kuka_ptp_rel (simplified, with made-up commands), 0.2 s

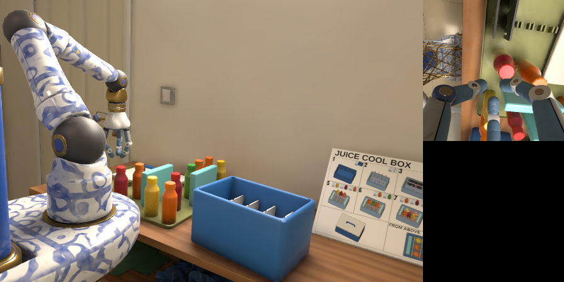R joints -93 42 -77 114 47 63 17, 390 239 197, 2 0 -100, 93 -36 2, 22, tips 0 -19 146, 16 9 146, -16 10 146. Torso joints 586. Base. Camera -398 -620 493, 84 51 -20, 53 -85 6

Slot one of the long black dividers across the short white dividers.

PTP_REL {A1 -0.02, A2 2.24, A3 3.66, A4 -6.60, A5 0.41, A6 2.45, A7 1.15}
GRIP(21.1)
